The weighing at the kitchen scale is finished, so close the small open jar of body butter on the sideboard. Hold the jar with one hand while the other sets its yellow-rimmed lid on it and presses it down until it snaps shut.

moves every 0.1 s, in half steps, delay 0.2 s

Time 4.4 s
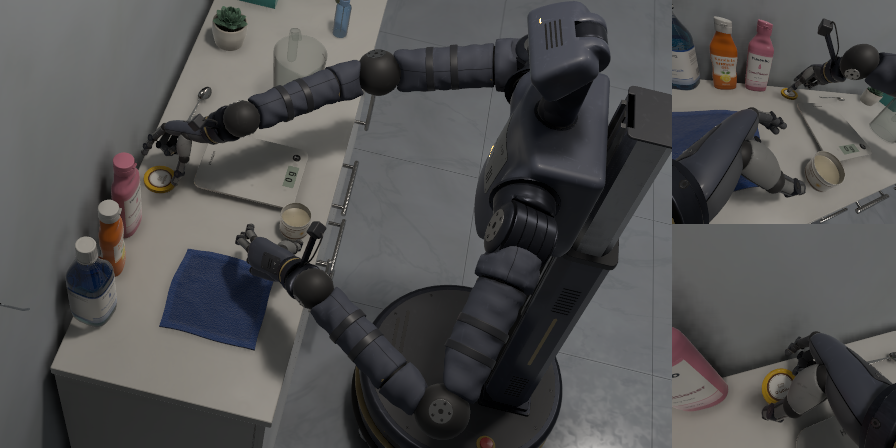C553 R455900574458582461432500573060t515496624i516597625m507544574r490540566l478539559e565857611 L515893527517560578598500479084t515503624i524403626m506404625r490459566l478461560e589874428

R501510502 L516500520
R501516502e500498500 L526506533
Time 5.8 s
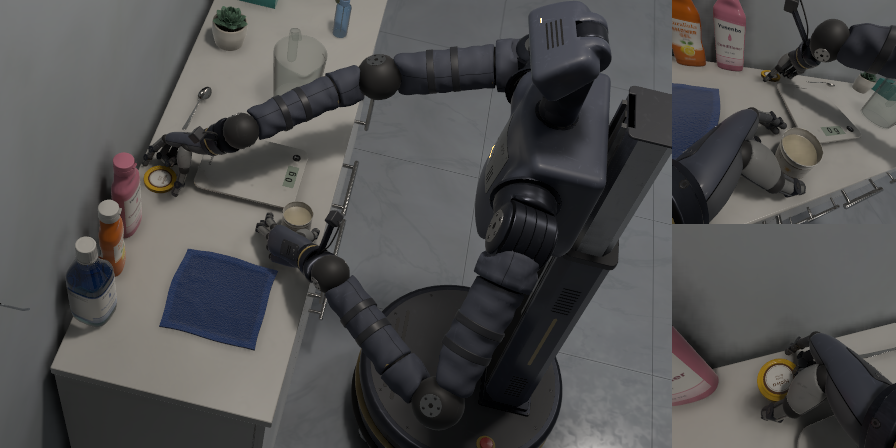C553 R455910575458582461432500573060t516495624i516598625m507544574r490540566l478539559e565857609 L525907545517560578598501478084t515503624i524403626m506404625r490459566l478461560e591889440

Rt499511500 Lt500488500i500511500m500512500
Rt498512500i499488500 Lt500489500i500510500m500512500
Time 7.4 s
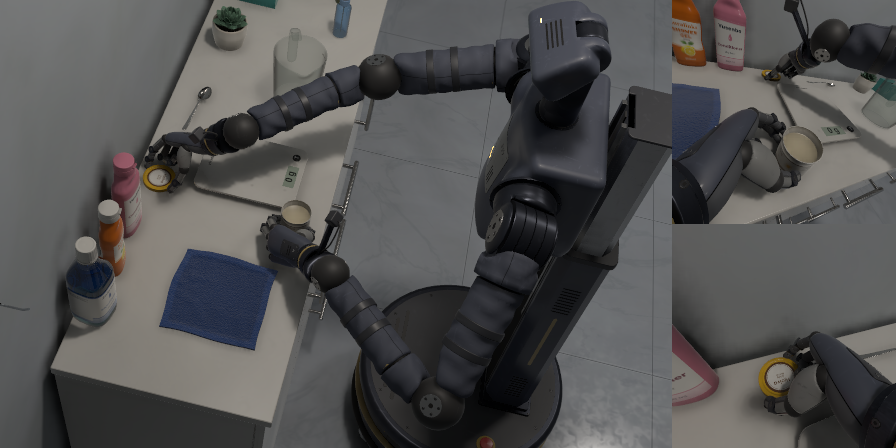C553 R455909575458582461432500573043t517508624i516587625m507544567r490540559l479539554e565857609 L525907545517560578598501478049t515488624i523422625m507425625r491460560l479461555e591889440

R524442493500486500500
R547434487500482500500t501522498m500501498r499501499l500501499 Lm499510498r500499498l500499498
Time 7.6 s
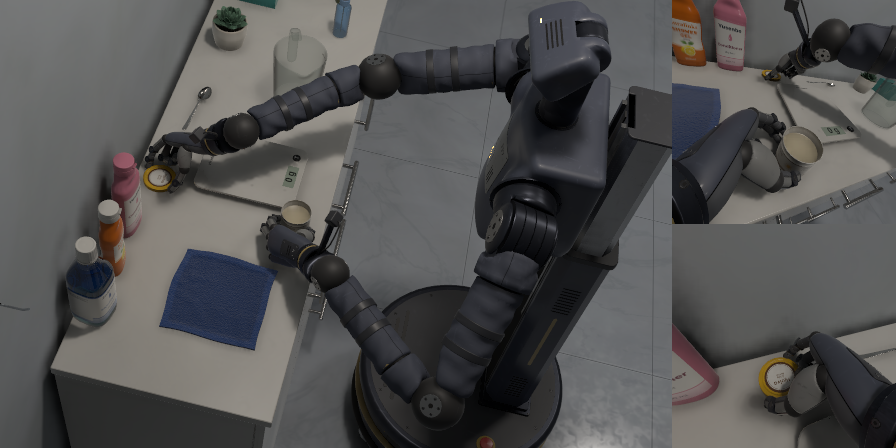C553 R455909575458582461432500573043t516508624i516587625m507544565r491540558l479540553e565857610 L525907545517560578598501478049t515488624i523422625m507426625r490460559l479461554e591889440

R570440478500478500500e516482586
R585452472500476500500e522484584
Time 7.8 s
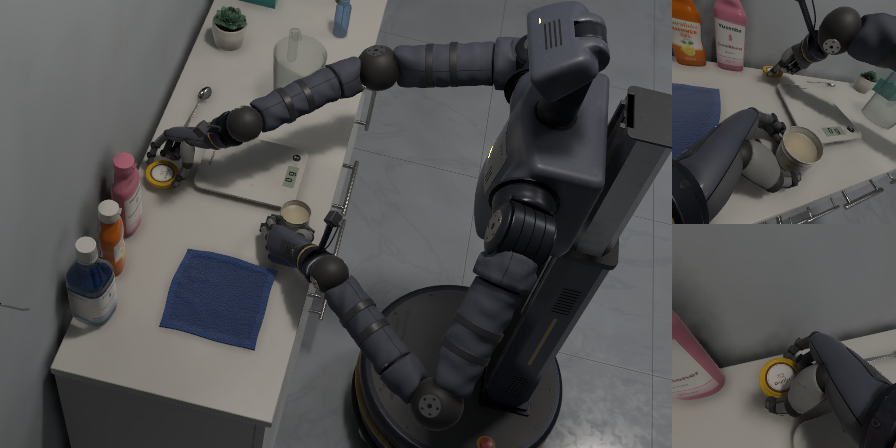C553 R458903574460582459428500570043t516508624i516587625m507544564r491541558l479540552e565856617 L525907545517560578598500478049t515488624i524422625m507426625r490460558l479460553e591889440

R595462468501474497500t502522498r500501499l500501499e524488573 Lr500498499l500499500
R599470468501474497500e524492563
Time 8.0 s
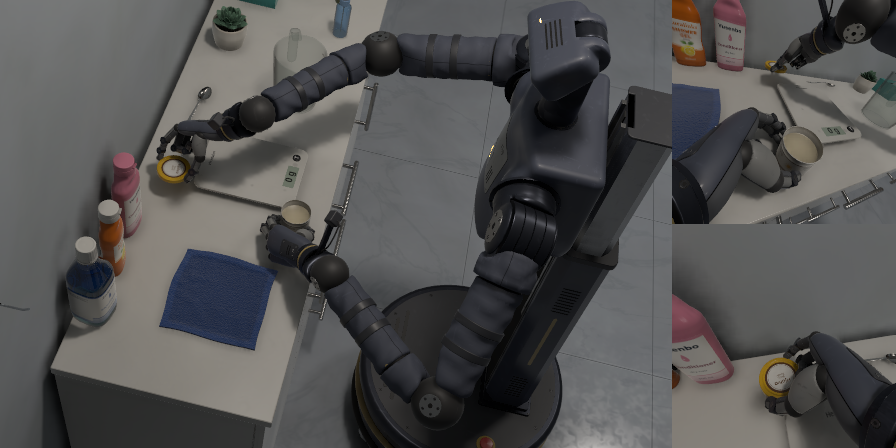C553 R465896572463582456423499564043t516508624i516587625m507545563r490542557l478541551e567854626 L525907545517560578598501478049t515488624i523422625m506426625r490459557l478459551e591889440

R601478467499474498500e524494556
R601484467499474498500e524496549
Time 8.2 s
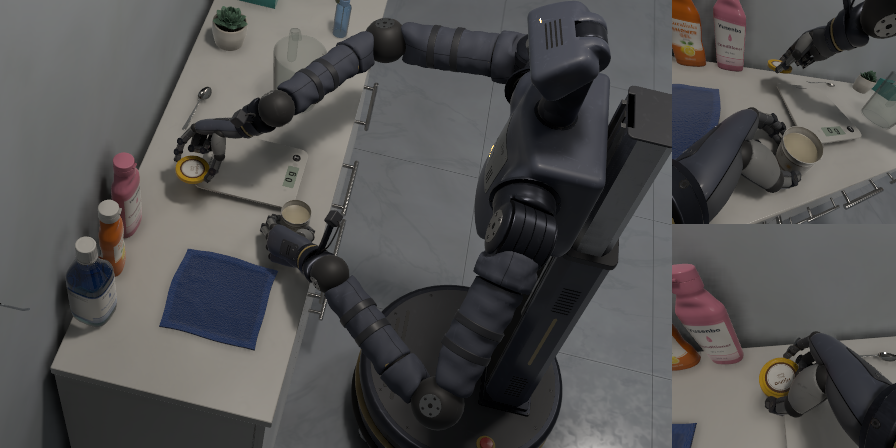C553 R475892568467582453417499556043t516508624i516587625m507545562r490542557l478541551e569853634 L525907545517560578598501478049t515488624i523422625m506426625r490458556l478459551e591889440

R601488467499474498500e524500542
R603492465500474500500e522500536
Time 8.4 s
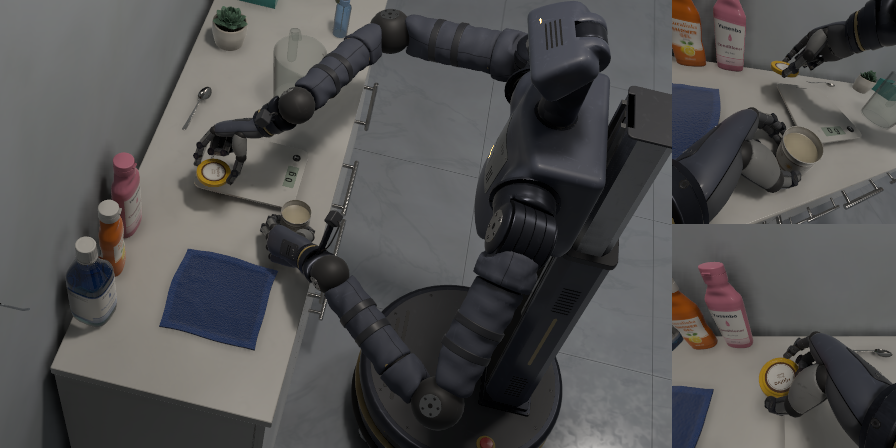C553 R487889565472582450413499549043t516508624i515587625m507545562r490542556l478542551e572852640 L525907545517560578598501478049t515488624i523422625m506426625r490457556l478458551e591889440

R600496465500476500500
R592500468499482498500
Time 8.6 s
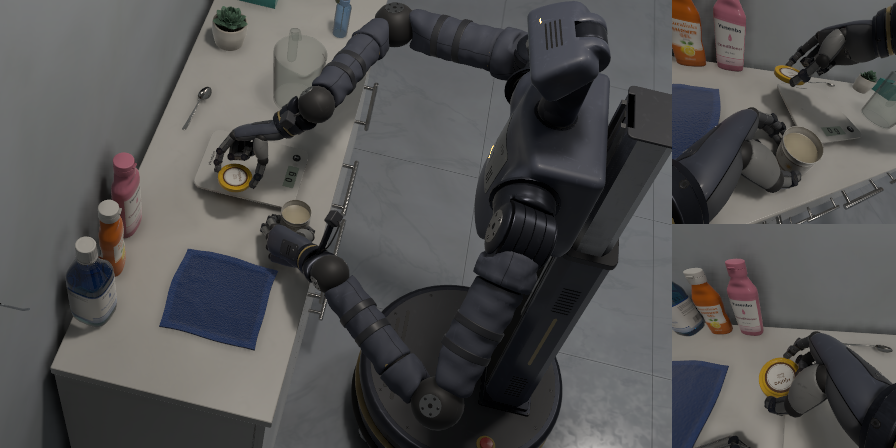C553 R498888561477582448408500540043t516508624i515587625m507545562r490542556l478542551e575852645 L525907545517560578598501478049t515488624i523422625m506426625r490457556l478458551e591889440

R581504473501488497500
R566504476e504508502
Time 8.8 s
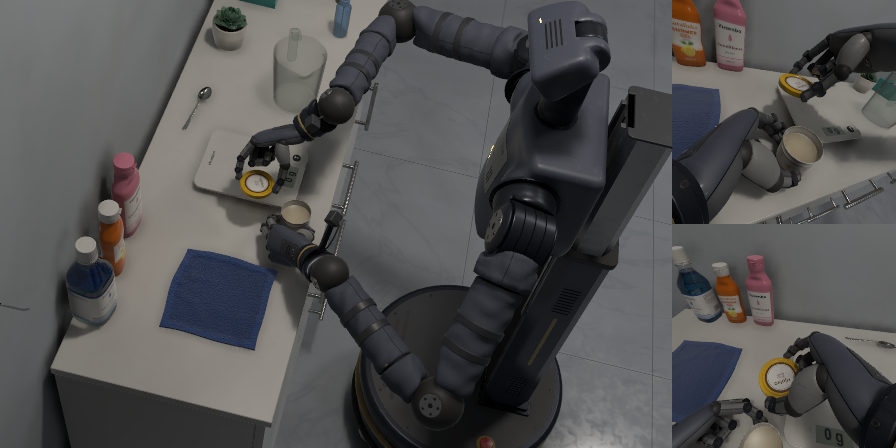C553 R509887557481582446405499532043t516508624i515587625m507545562r490542556l478542551e577852648 L525907545517560578598501478049t515488624i523422625m506426625r490457556l478458551e591889440

R551504482e501506497
R535504488e502506499
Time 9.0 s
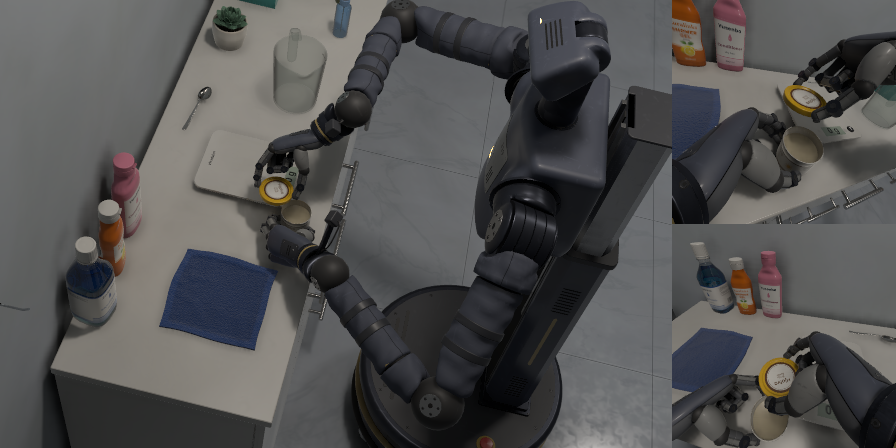C553 R518887554484582445404500528043t516508624i515587625m507545562r490542556l478542551e578854649 L525907545517560578598501478049t515488624i523422625m506426625r490457556l478458551e591889440

R520504494e501502502
R508502497
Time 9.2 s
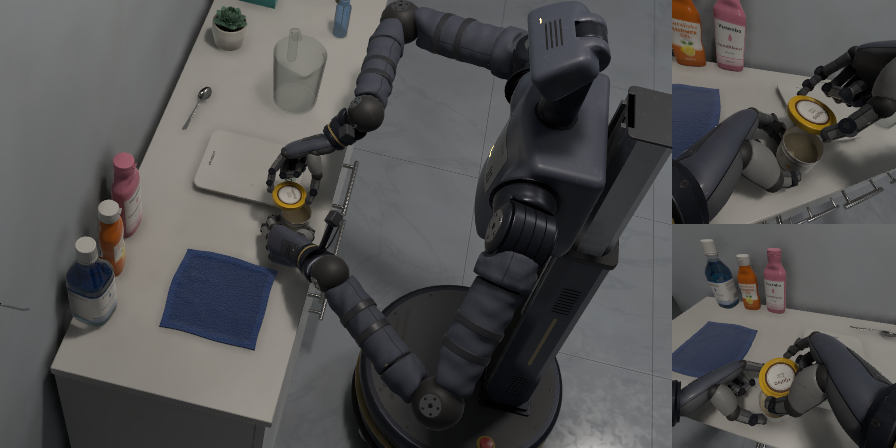C553 R524888552484582445404500527043t516508624i515587625m507545562r490542556l478542551e578855649 L525907545517560578598501478049t515488624i523422625m506426625r490457556l478458551e591889440

hold
hold
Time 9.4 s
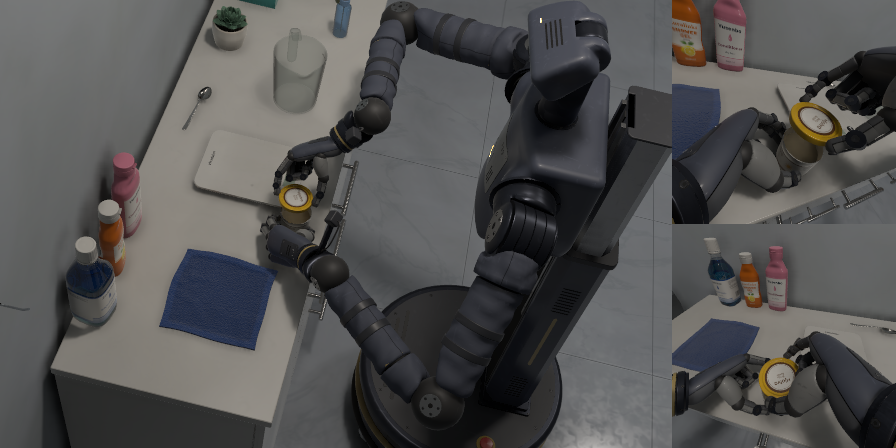C553 R526888551485582445404500527043t516508624i515587625m507545562r490542556l478542551e579855649 L525907545517560578598501478049t515488624i523422625m506426625r490457556l478458551e591889440

R500500500
R503508501496500501500
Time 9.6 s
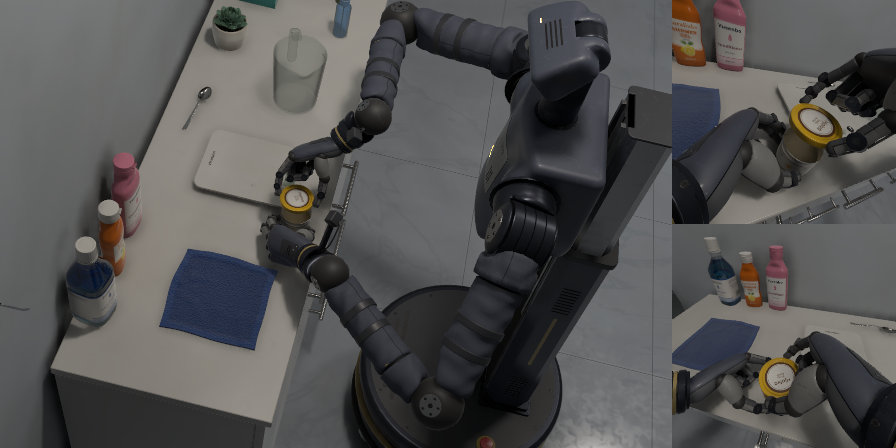C553 R526888551485582445404500527043t516508624i515587625m507545562r490542556l478542551e578855649 L525907545517560578598501478049t515488624i523422625m506426625r490457556l478458551e591889440

R505516504490500502500
R506524505486500505500
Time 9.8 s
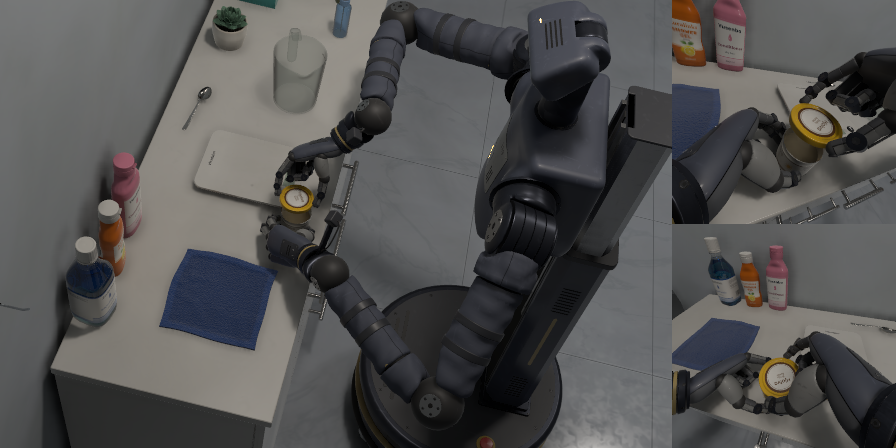C553 R526889551485582445404500527043t516508624i515587625m507545562r490542556l478542551e578855649 L525907545517560578598501478049t515488624i523422625m506426625r490457556l478458551e591889440

R506530505485500503500
R503528505487500502500
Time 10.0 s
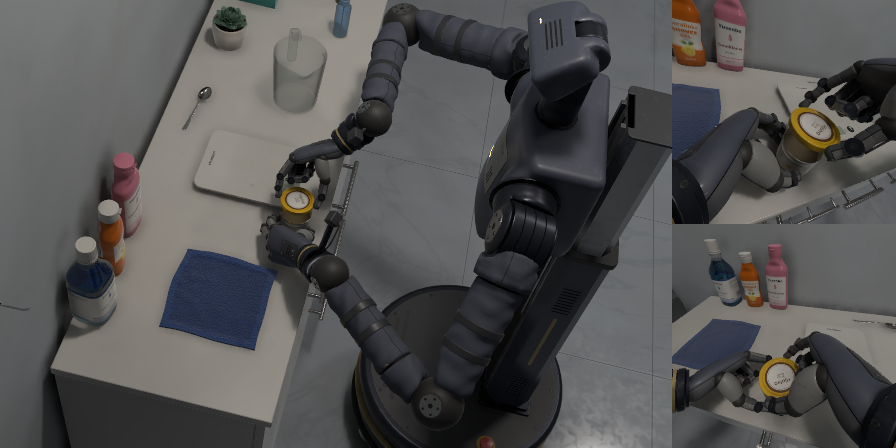C553 R527891552484579441404500527043t516508624i515587625m507545562r490542556l478542551e580857650 L525907545517560578598501478049t515488624i523422625m506426625r490457556l478458551e591889440

R499522503490500502500
R500516500494500502500
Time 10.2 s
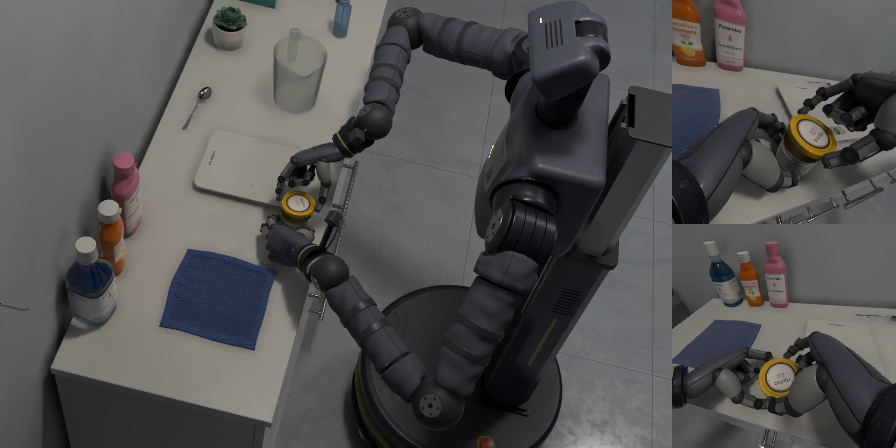C553 R528894552483576437404501527043t516508624i515587625m507545562r490542556l478542551e583861652 L525907545517560578598501478049t515488624i523422625m506426625r490457556l478458551e591889440

R502512499t503522498i501478499r500501500
R499506496
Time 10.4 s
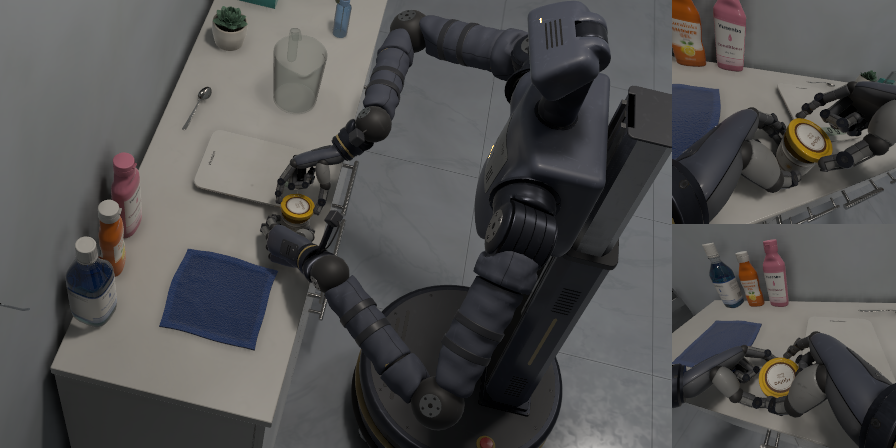C553 R528896552483573434404501527043t516508624i515587625m507545562r490542556l478542551e586864653 L525907545517560578598501478049t515488624i523422625m506426625r490457556l478458551e591889440

R498502494
R498500494503500501500 Lt500479497
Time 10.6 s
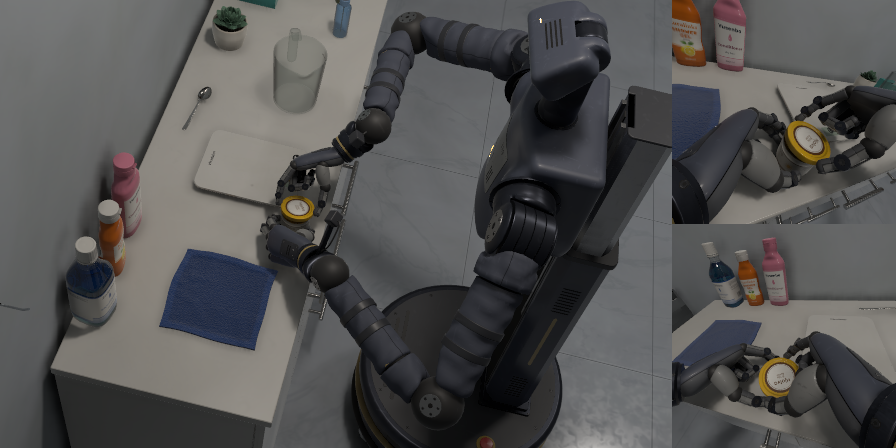C553 R528897552482573434404501527043t518508624i515587625m507545562r490543556l478542551e586865653 L525907545517560578598501478049t515488624i523422625m506426625r490457556l478458551e591889440

R498502494504500499500
R498502494510500498500t500522498
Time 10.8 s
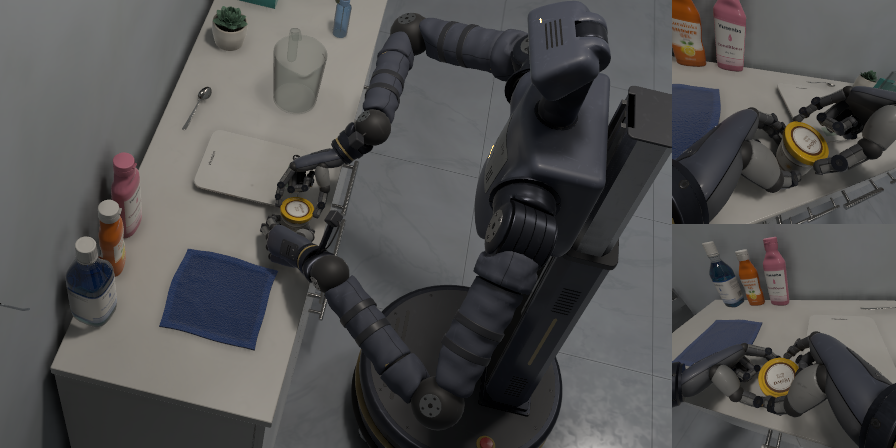C553 R527897551482573434404501527043t518508624i515587626m507545562r490543556l478542551e586865653 L525907545517560578598501478049t515488624i523422625m506426625r490457556l478458551e591889440

R499504496515500497500e477480484
R501506497515500497500
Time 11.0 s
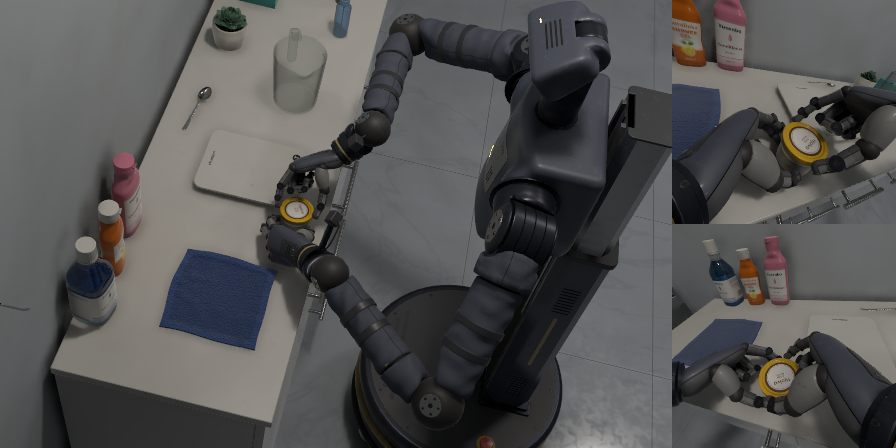C553 R527898551483575436404501527043t518508624i515587626m507545562r490543556l478542551e585865652 L525907545517560578598501478049t514488624i523422625m506426625r490457556l478458551e591889440

R502506499513500498500
R502504499509500499500
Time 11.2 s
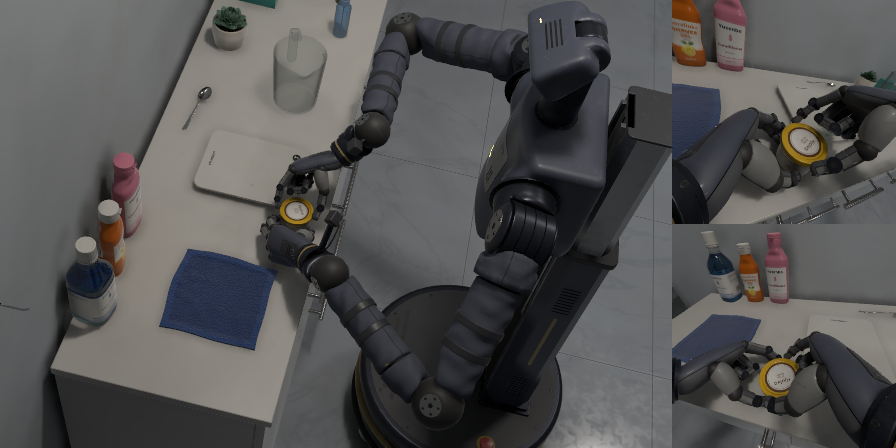C553 R527898550483579441404500527043t518508624i515587626m507545562r490543556l478542551e583863650 L525907545517560578598501478049t514488624i523422625m506426625r490457556l478458551e591889440

hold
R500502500
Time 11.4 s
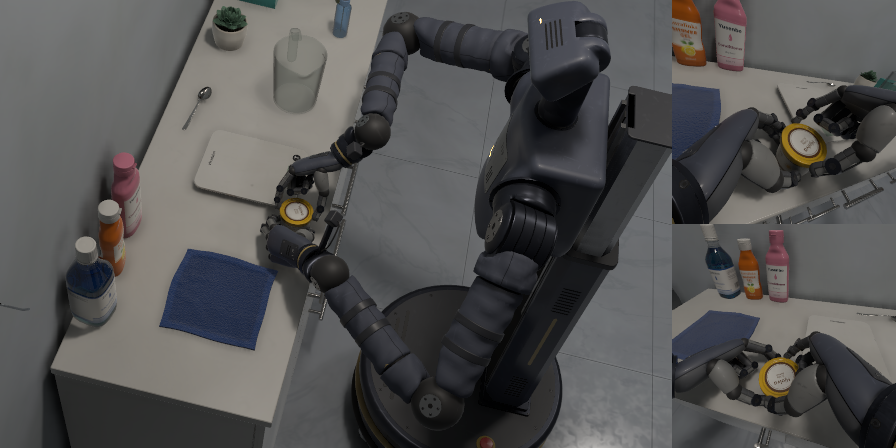C553 R527898550484581444404499527043t518508624i515587626m507545562r490543556l478542551e581862649 L525907545517560578598500478049t514488624i523422625m506426625r490457556l478458551e591889440

hold
Rt500517499i501483499
Rt500506500i500494500
Rt500499500i500501500
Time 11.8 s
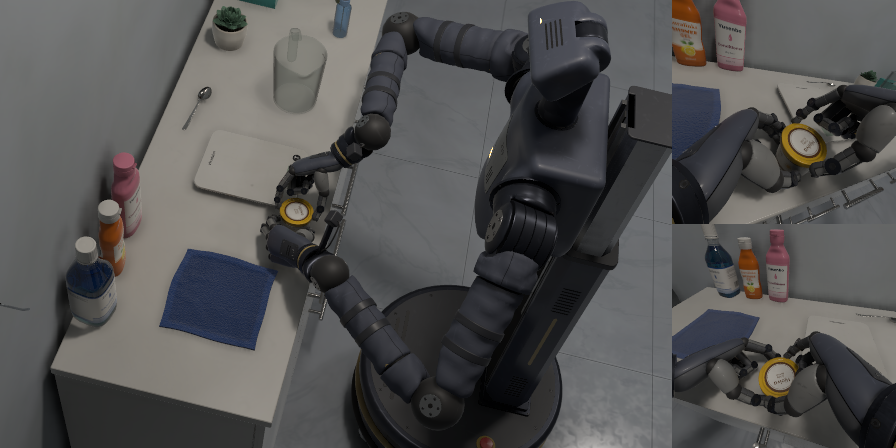C553 R527898550484582445404499527044t518507624i515588625m507545562r490543556l478542551e581862648 L525907545517560578598501478049t514488624i523422625m506426625r490457556l478458551e591889440

Rt500498500i500502500
Rt500497500i500503500
Rt500496500i500504500
Rt499494500i500505500m500499505r500498503l500498504
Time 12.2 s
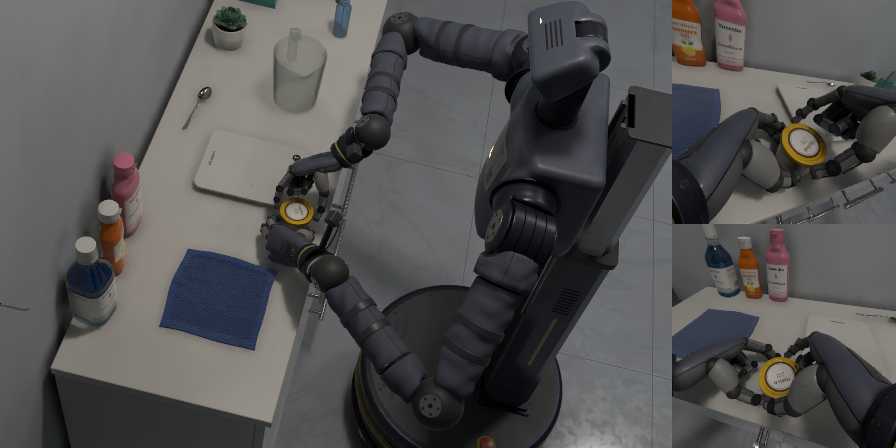C553 R527899550484582445404499527047t518505624i515590625m507545562r490543556l478542551e581862648 L525907545517560578598500478049t514488624i523422625m506426625r490457556l478458551e591889440

Rt498495500i500502500m500499506r500499503l500499503
Rm500501507r500498507l501498506
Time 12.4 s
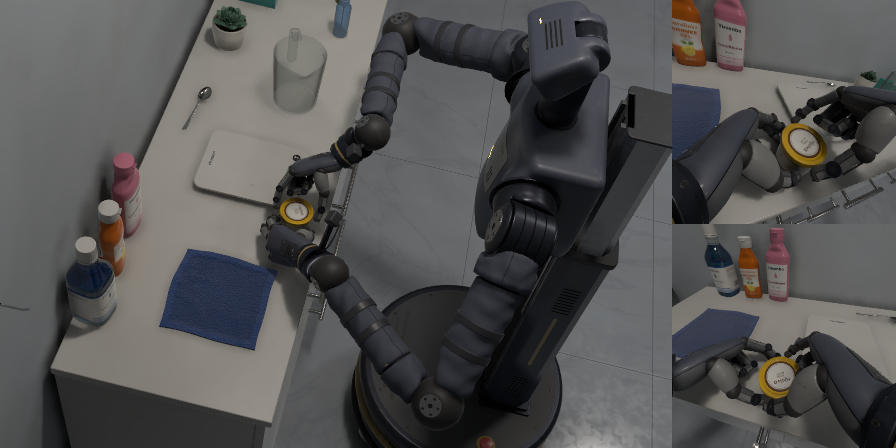C553 R527899551484582445404499527051t518503625i515593625m507545563r490543556l478542551e581862648 L525907545517560578598500478049t514488624i523422625m506426625r490457556l478458551e591889440

Rt498499500m500500506r500500504l501499503
R500498500m500500505r500500504l500500503
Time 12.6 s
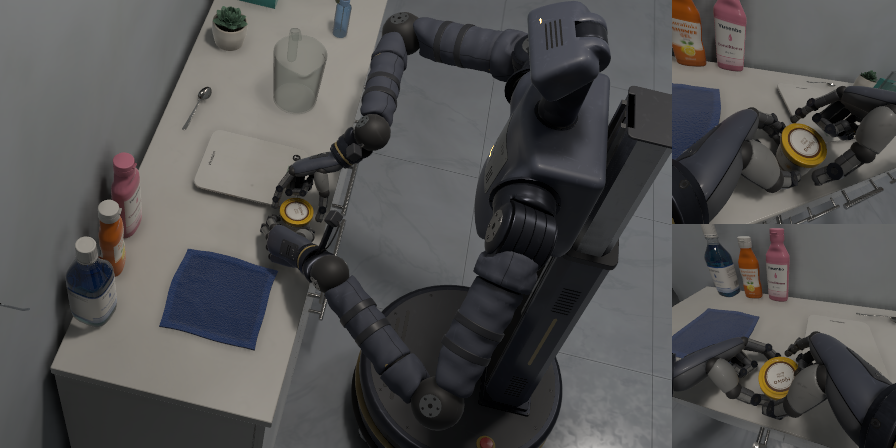C553 R527899550484582445404499527054t517500625i515594625m507544567r490542559l478541554e581862648 L525907545517560578598500478049t514488624i523422625m506426625r490457556l478458551e591889440

Rm500499504r500500502l500500502
R500498500r500500502
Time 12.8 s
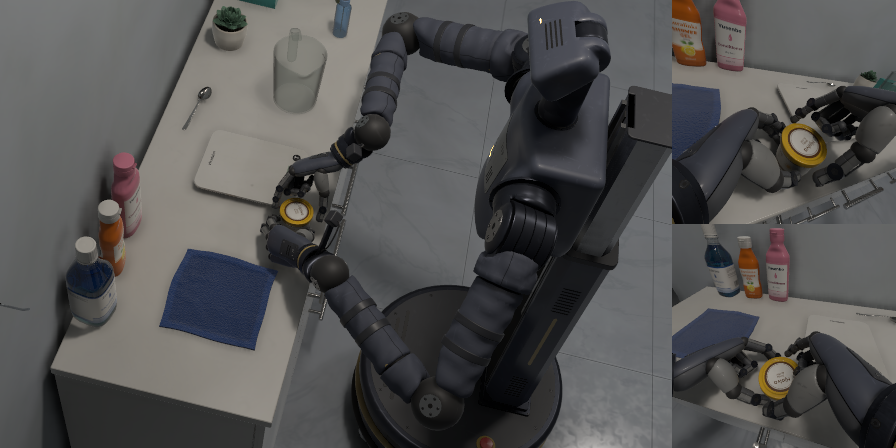C553 R527899550484582445404499527055t515499625i515594625m507544571r490541562l478540556e581862648 L525907545517560578598500478049t514488624i523422625m506426625r490457556l478458551e591889440

R500498500
R500496500r500499501l501500501
R499490503r500499501
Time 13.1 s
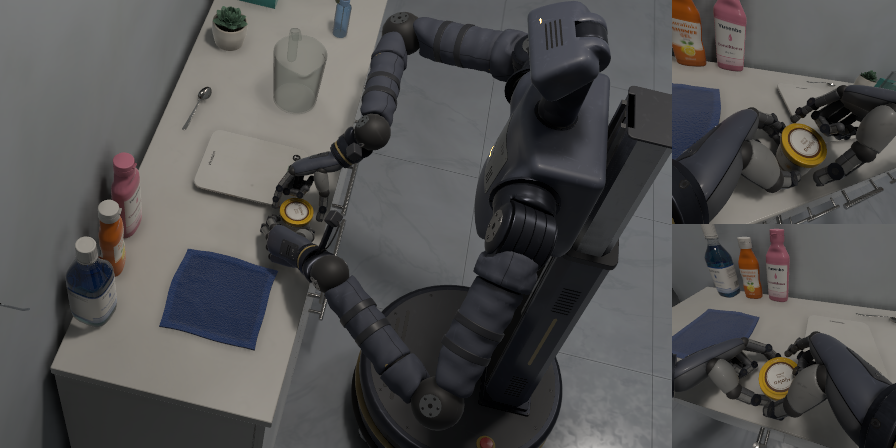C553 R527898550484582445404499527054t515499625i515594625m507543574r490541564l478540558e581862648 L525907545517560578598500478049t514488624i523422625m506426625r490457556l478458551e591889440

R498486504t500504500i500496500r500499501l500500501
R498486504t500511500i500488500
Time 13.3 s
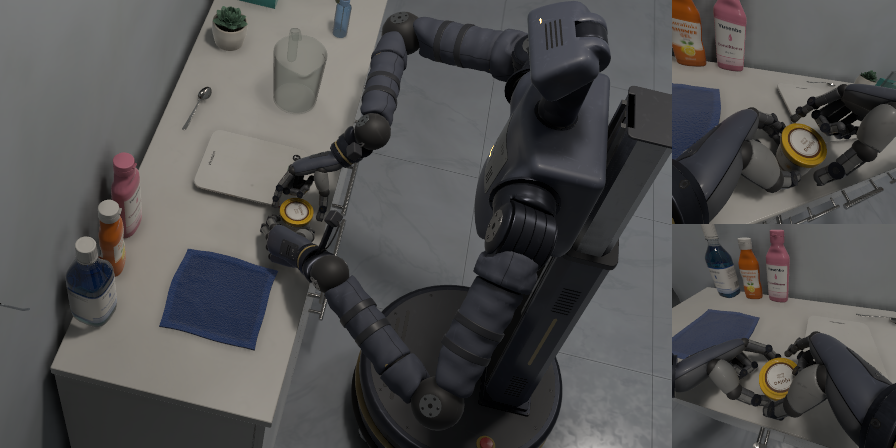C553 R527898550484582445404499527054t515499625i515594625m507543574r490541565l479539559e581861648 L525907545517560578598500478049t514488624i523422625m506426625r490457556l478458551e591889440

R499488503t500511500
R499492503t500511500i500489500
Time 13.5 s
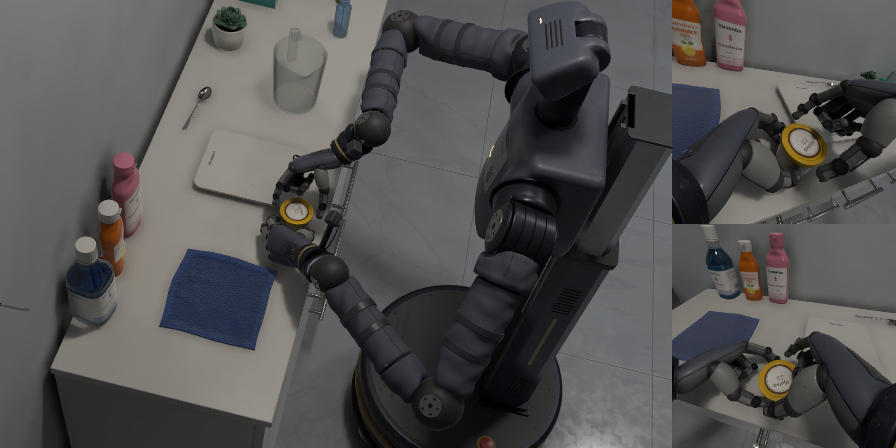C553 R527896551484582445404499527051t515501625i515591626m507543574r490540566l479539559e580861649 L525907545517560578598501478049t514488624i523422625m506426625r490457556l478458551e591889440

Rt500510500i500495500
Rt500503500i500495500
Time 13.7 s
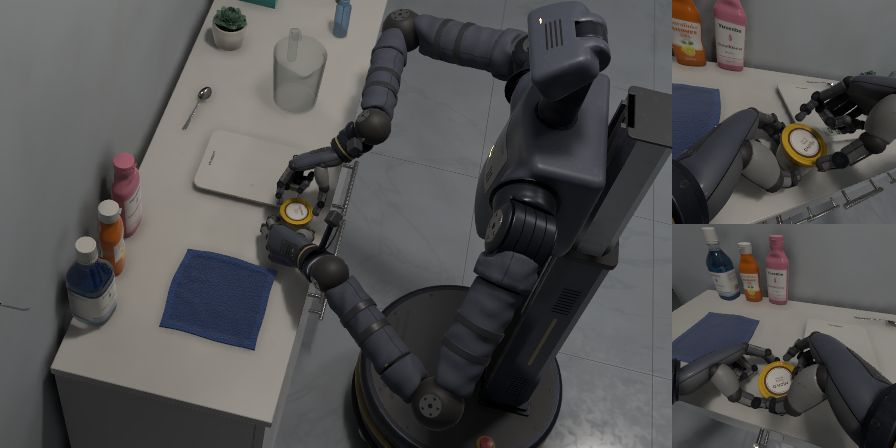C553 R527895551484582445404499527039t515509625i515583625m507543574r490540566l478539559e580860649 L525907545517560578598500478049t514488624i523422625m506426625r490457556l478458551e591889440

Rt500502500i500497500
Rt500502500i500497500
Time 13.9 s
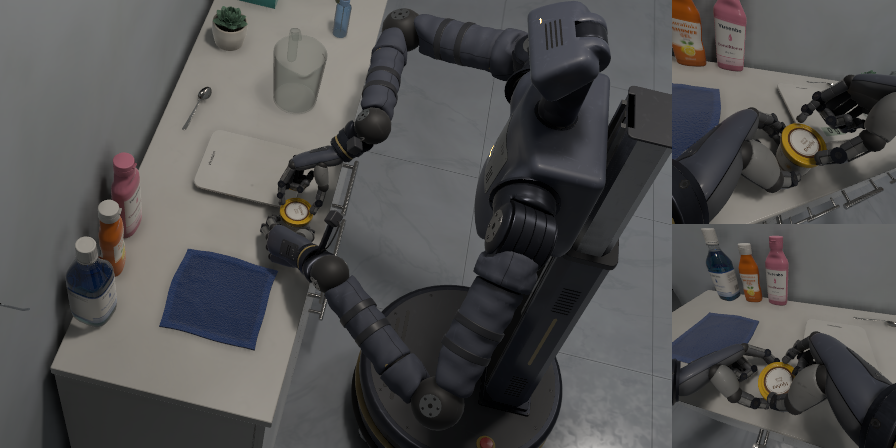C553 R527895551484582445404499527031t515515625i515579626m507543574r490540566l478539559e580860649 L525907545517560578598501478049t514488624i523422625m506426625r490457556l478458551e591889440

Ri500496499
R500504500i500499500 Lt502479497m500510497
R500514500t500501500
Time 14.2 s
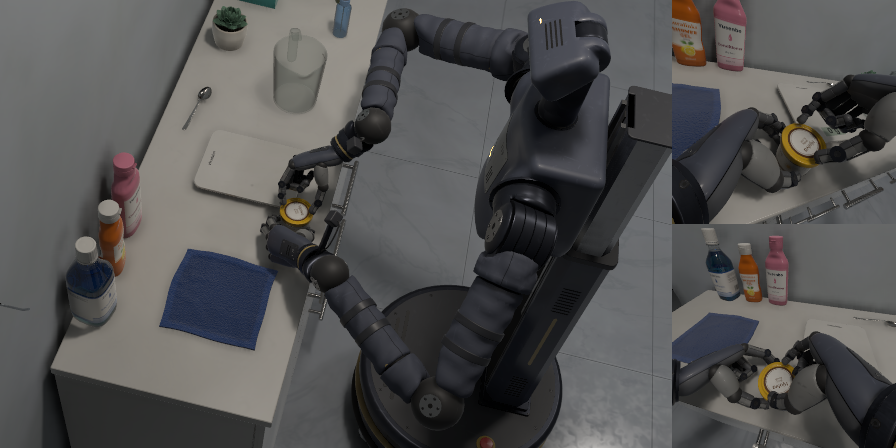C553 R527895551484582445404499527029t515516625i515576626m507543574r490540566l478539559e580860649 L525907545517560578598500478049t514488624i523422625m506426625r490457556l478458551e591889440

R500522500
R500528500i500501500
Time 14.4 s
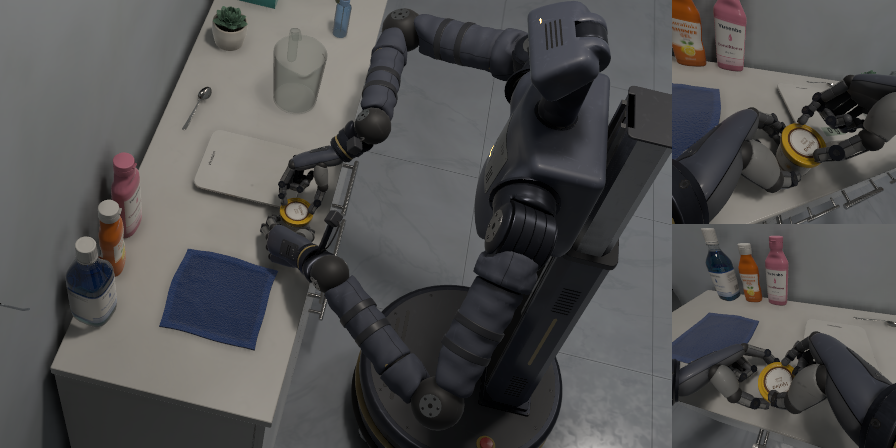C553 R527895551484582445404499527027t515517625i515574625m507543574r490540566l478539559e580860649 L525907545517560578598501478049t514488624i523422625m506426625r490457556l478458551e591889440

R500536500
R501544497t496502500
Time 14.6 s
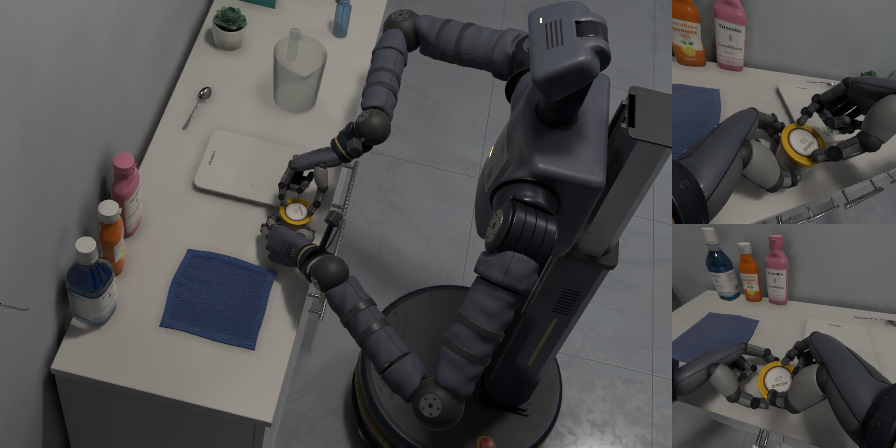C553 R527896551484581444404499527027t517517625i515575625m507543574r490540566l478539559e581861649 L525907545517560578598501478049t514488624i523422625m506426625r490457556l478458551e591889440

R501548497
R499550496t493502500i498502501 L498502501
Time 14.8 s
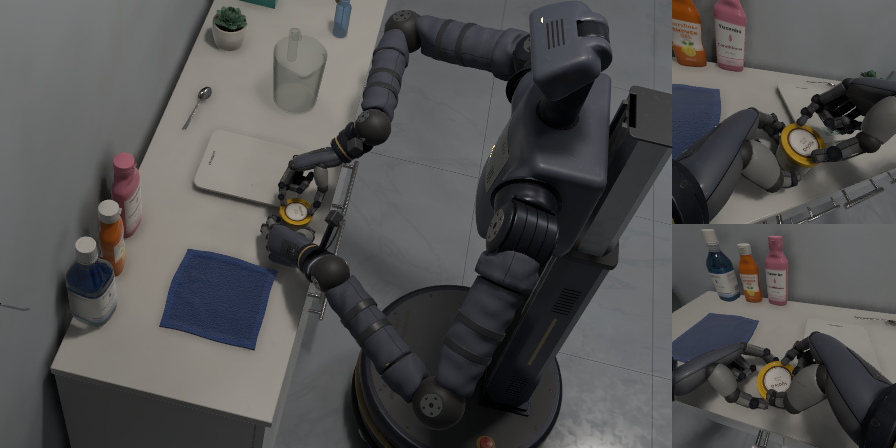C553 R527896552483581444404498527027t518516625i516574625m507543574r490540566l478539559e581861650 L525907545517560578598501478049t514488624i523422625m506426625r490457556l478458551e591889440

Rt494504499i498499500
Rt495508499i499494499m500500498r500500498l501500499
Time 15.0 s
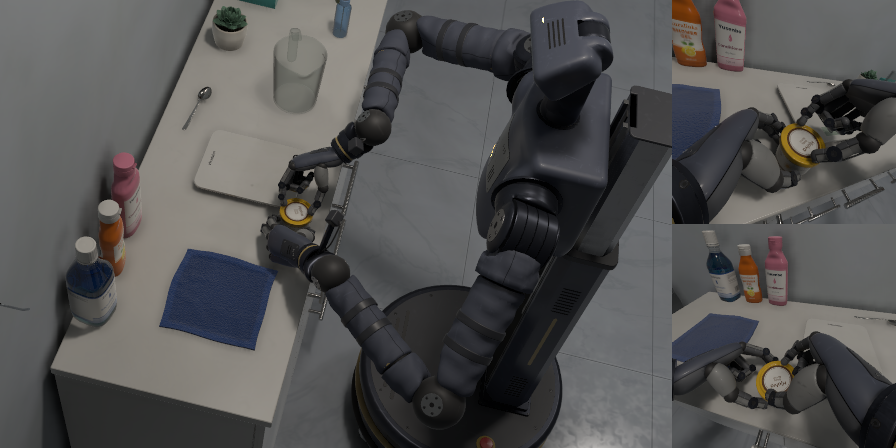C553 R527896552483580443404498526027t520517624i517574625m507543574r490540566l478539559e582862650 L525907545517561578598501478049t514487624i523421625m506425625r490457556l478458551e591889440

R500550493t495513498i499490498m500500497r500500497l501500497
R501552494t496516498i500488498m500500497
